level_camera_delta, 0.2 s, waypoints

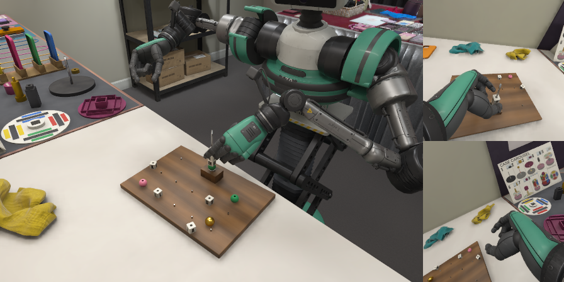R -181 341 798, 5 57 -82, -100 -1 -7, 18, tips 15 24 124, 15 70 125, 7 43 75, -10 40 66, -21 39 60. L 4 452 614, -58 73 37, 54 1 84, 19, tips 15 -23 125, 15 -70 126, 7 -43 69, -10 -41 62, -22 -39 56. Camera 557, 0 57 82, 100 0 0

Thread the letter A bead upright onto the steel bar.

R500500500500500500501t500500500i500500500m500500500r500500500l501500500 L502498499500500500499t500499500i500500499m499500502r500500502l501500502
